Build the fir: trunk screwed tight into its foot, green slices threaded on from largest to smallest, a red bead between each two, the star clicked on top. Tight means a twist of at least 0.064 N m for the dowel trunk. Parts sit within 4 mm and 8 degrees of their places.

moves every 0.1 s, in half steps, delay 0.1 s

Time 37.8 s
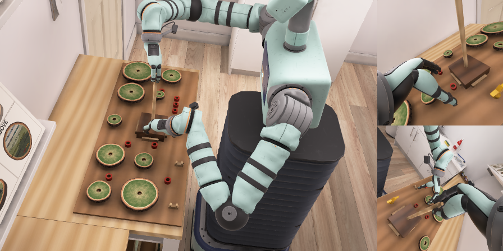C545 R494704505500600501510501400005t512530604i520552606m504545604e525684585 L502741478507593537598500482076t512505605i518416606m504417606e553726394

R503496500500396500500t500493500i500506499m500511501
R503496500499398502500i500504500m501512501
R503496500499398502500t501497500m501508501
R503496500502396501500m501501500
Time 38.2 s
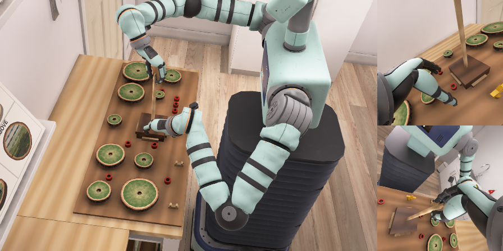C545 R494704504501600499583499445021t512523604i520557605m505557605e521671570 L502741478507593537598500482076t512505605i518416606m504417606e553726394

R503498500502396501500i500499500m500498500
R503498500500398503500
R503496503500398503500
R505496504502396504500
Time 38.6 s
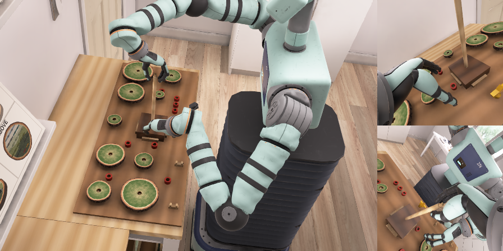C545 R493703504501600499598500520021t513523604i520556605m505557605e523657548 L502741478507593537598500482076t512505605i518416606m504417606e553726394

R505498504502396504500
R503500505503394503500
R503500505503394500500
R505498504502396501500e509466515
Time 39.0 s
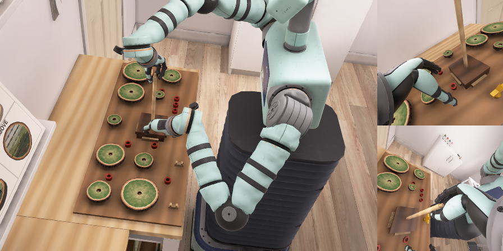C545 R494703504500600499555500584021t513523604i520556605m505556605e529647536 L502741478507593537598500482076t512505605i518416606m504417606e553726394

R505498504500398503500
R503496503500398500500
R503496503500398500500
R503498503500400500500e499478558
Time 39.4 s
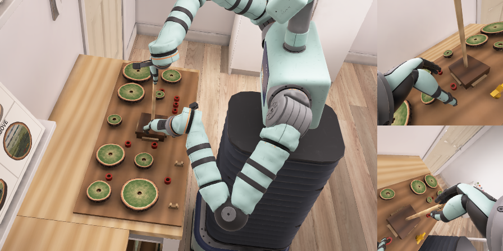C545 R494703504500600500478500598021t513523604i520556605m505556605e531639542 L502741478507593537598500482076t512505605i518416606m504417606e553726394

R503496503500400500500
R503496503499398502500
R505498504498398499500
R503498503498400499500e496514594
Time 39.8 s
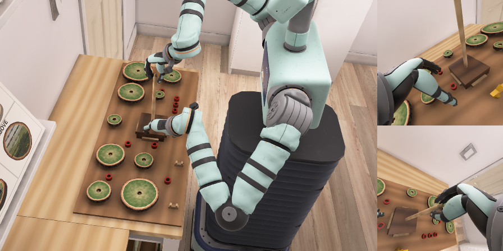C545 R494703504500600501415499553021t513523604i520556605m505556605e531634557 L502741478507593537598500481076t512505605i518416606m504417606e553726394

R502498504498400499500
R502496504498400499500
R502496504498398499500
R499498504498398499500
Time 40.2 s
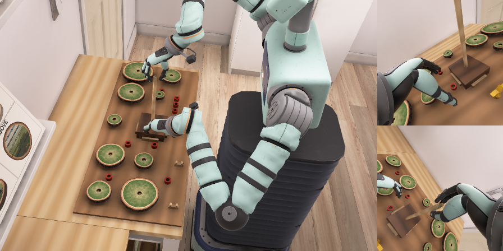C545 R494703504500600501402500478021t513523604i520556605m505556605e531637577 L502741478507593537598500482076t512505605i518416606m504417606e553726394

R499498504498406499500
R497496503496444499500
R497498503496482499500
hold
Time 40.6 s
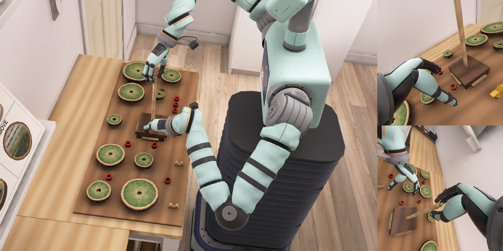C545 R494703504499600500429499430021t513523604i520556605m505556605e533645590 L502741478507593537598500482076t512505605i518416606m504417606e553726394

hold
R502498501501504498500t500502500i500497500m500498500
R502498501501506498500t500504500i500495500m500496500
R502498501500510500500i500494500m500496500
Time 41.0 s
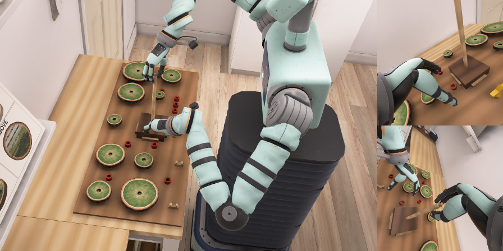C545 R494703504500600500428500431019t513523604i520555606m505556605e533645590 L502741478507593537598500482076t512505605i518416606m504417606e553726394

R503496500500512500500t500504500i500494500m500496500
R504496501500516500500t500504500i500494500m500496500
R504498501500526500500i500494499m500496500
R503498500500558500500t500504500i500499499m500496500
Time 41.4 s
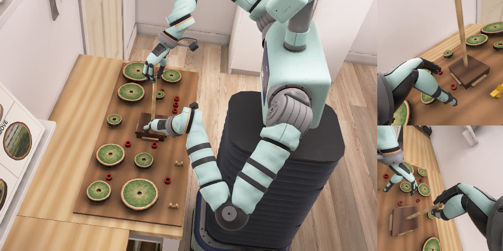C545 R494703504500600500422500437010t513527604i520550606m505551605e532644589 L502741478507593537598500482076t512505605i518416606m504417606e553726394

R503498500500592500500t500501500m500496500
R503498500502606501500t500499500m500496500
R503498500502608501500t500503499i499497499m500500499
R501498498502610501500t501508498i499494499m500499499
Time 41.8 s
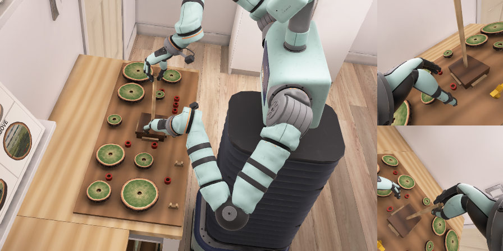C545 R494704504501600499400501493007t512529605i520549605m505547605e531637577 L502741478507593537598500482076t512505605i518416606m504417606e553726394

R502498501502610501500t502513496i499492498m500498498
R502498501502608501500t503513496i499493498m500496498
R502498501503608500500m500495498e498516411
R503498503503610500500t503512496
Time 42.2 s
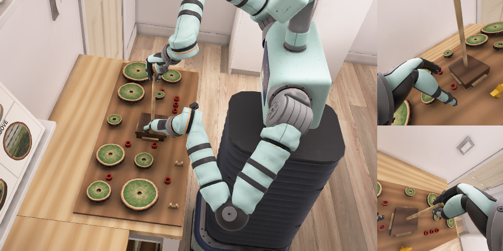C545 R494704504500600499435501576003t511531604i521547605m505547604e531634556 L502741478507593537598500482076t512505605i518416606m504417606e553726394

R503498503502608501500i498493497
R502498501502606501500
R502498501500606500500
R502498501500606500500
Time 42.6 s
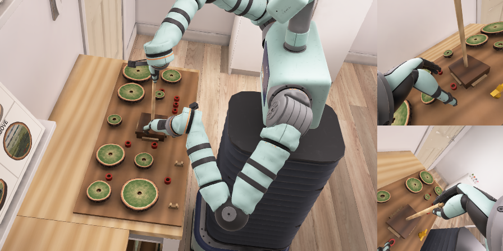C545 R494704504500600500513500599003t511531604i521547605m505546604e531640540 L502741478507593537598500482076t512505605i518416606m504417606e553726395

R502498504500606500500
R503498503500608500500t505512496e480550502
R502498504500608500500
R503498505500606500500
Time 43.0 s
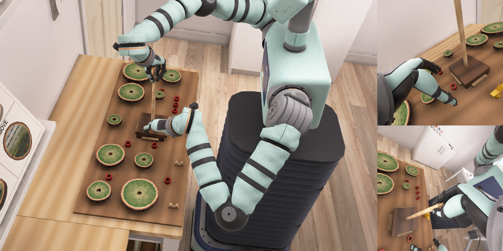C545 R494704504500600500576500565003t511531604i521547605m505546604e528649537 L502741478507593537598500482076t512505605i518416606m504417606e553726395

R503498505500606500500
R503498505499606502500
R503498505499606502500e479572612
R503498505499608502500
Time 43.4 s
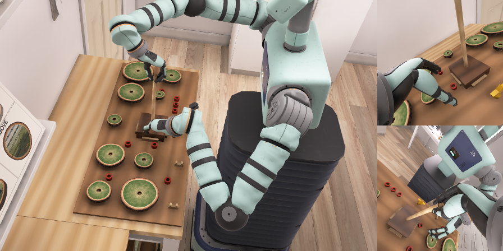C545 R494704504500600501598500479003t512531604i521547605m505546604e522660553 L502741478507593537598500482076t512505605i518416606m504417606e553726394

R503498505499608502500
R503498503496610502500
R503498503496610502500
R503498503497608503500
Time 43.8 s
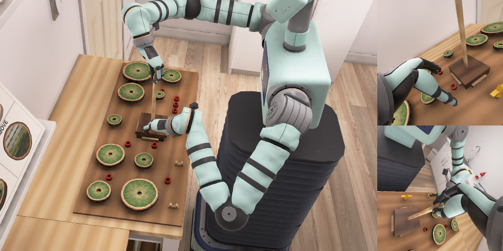C545 R494704504501600502550501413003t512531604i521547605m505546604e522676576 L502741478507593537598500482076t512505605i518416606m504417606e553726394

R503498503497608503500e522548556
R504498501497608503500
R504496501497600503500
R503496500497562503500
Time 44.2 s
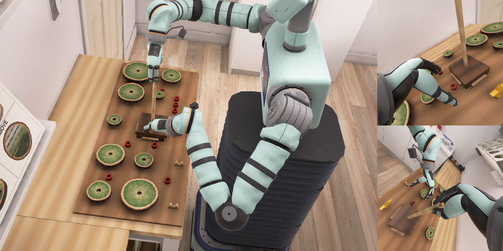C545 R494704505501600501470502405003t512531604i521547605m505546604e526685588 L502741478507593537598500482076t512505605i518416606m504417606e553726394

R503496500t505512496i497492497
Rt505510497m500498499
Ri498492497
Rt503507497i499494498
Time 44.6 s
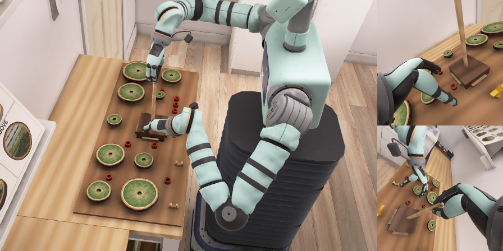C545 R494704504501600500454500411003t513531604i520548605m505546604e527686590 L502741478507593537598500482076t512505605i518416606m504417606e553726394

R504494501499494502500t501503499i500498499m500499500
R504494501499482502500t499500500i500501500m500501500
R502494501500448500500t499499500
R502496501502414501500t499498500i499501500m500502500
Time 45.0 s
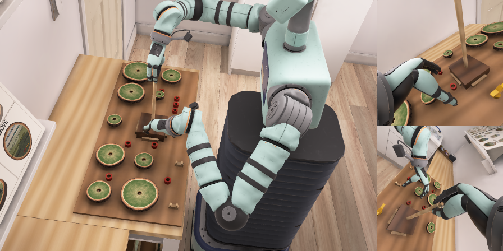C545 R494704505500600500465500406006t513530604i521550606m505547605e527686590 L502741478507593537598500482076t512505605i518416606m504417606e553726394

R502496501500400500500t500498500i499502500m500503500
R500496500500398500500t500494500i500505500m500507500
R500498500500398500500i500506499m500509500
R503496500500398500500m500509500
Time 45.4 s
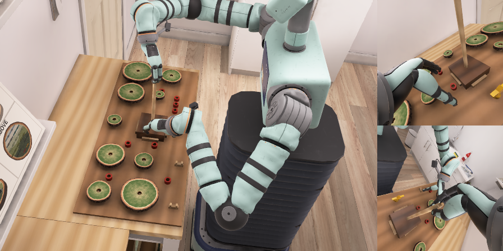C545 R494704505500600500529500404011t512527604i520552606m505550605e524680583 L502741478507593537598500482076t512505605i518416606m504417606e553726394

R503496500499396502500i500502500m500504501
R503496500499396502500t500499500m500500501
R503496500502398501500
R503498500503398503500
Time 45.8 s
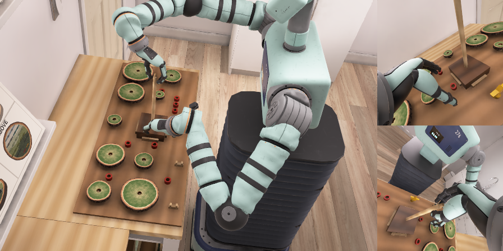C545 R494704504501600499593499462020t512523604i520556605m505557605e521667565 L502741478507593537598500482076t512505605i518416606m504417606e553726394

R504498501500396503500
R504496501500396503500
R503496503502396504500
R503498505503396503500
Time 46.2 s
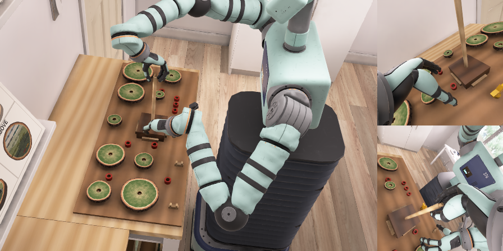C545 R493703503500600498592500539020t512523604i520556605m505556606e525654543 L502741478507593537598500482076t512505605i518416606m504417606e553726394

R505498507503396503500
R505498507503396503500
R503498505502396501500e509466515
R503498503502398501500
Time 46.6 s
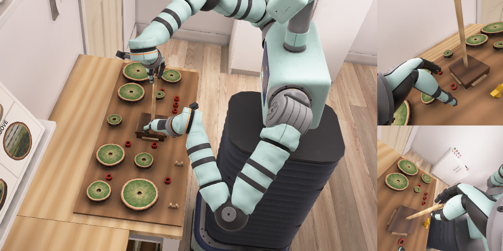C545 R494703504500600500537500593020t512523604i520556605m505556606e530644537 L502741478507593537598500482076t512505605i518416606m504417606e553726394

R503498503500398500500
R503496503499398502500
R503496503499398502500
R503496503500400500500e498484570
